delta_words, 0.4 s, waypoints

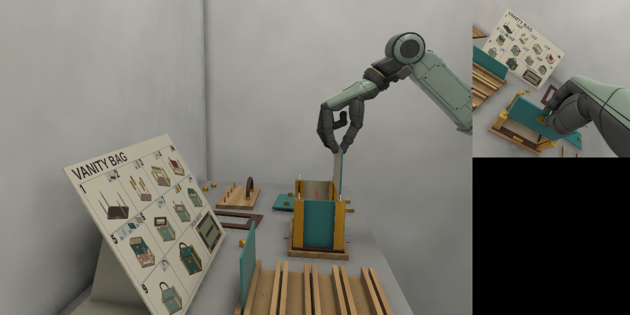R 244 133 862, -6 100 1, -97 -6 23, 0, tips 19 46 148, 31 63 150, 8 64 149, -13 51 67. Base. Camera 373, 0 18 98, 100 1 0

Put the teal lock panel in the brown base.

R down 52 near 1t502516494i498491497m499493496r500500500 B500500500
